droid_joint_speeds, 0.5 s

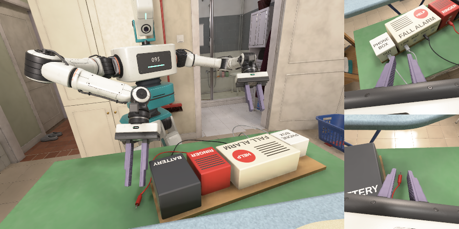R joints 104 50 -123 111 -129 79 114, 536 -355 73, 46 -43 -78, -68 -73 1, 30. L joints 65 57 -61 101 -97 56 -7, 590 192 154, 50 -49 -72, -71 -71 0, 32. Torso joints 314. Base. Camera 909 -471 410, -76 54 -36, 61 79 -9

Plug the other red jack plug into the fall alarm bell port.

[-0.24, -0.08, -0.03, -0.10, -0.20, -0.08, 0.19, 0.85, 0.00, 0.00, 0.00, 0.00, 0.00, 0.00, 0.00, 0.75, 0.000, 0.000, 0.000, 0.000]
